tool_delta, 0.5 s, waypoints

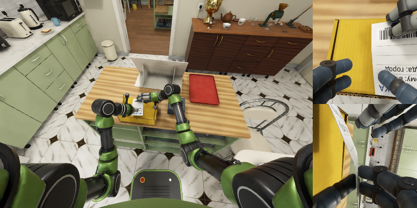R -119 593 462, -99 16 2, -16 -97 -19, 0, tips 0 -15 144, 12 -1 144, -12 -3 145. L -168 595 394, -7 80 60, 98 18 -13, 32, tips 0 25 145, 12 -24 146, -12 -24 146. Base. Head 0 54. Camera 745, 0 81 58, 100 0 0

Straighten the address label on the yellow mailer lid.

R498484502501500497500t500509497i500494497m500492496 L492544516500500500501t500501500i500500500m500500500 B500500500
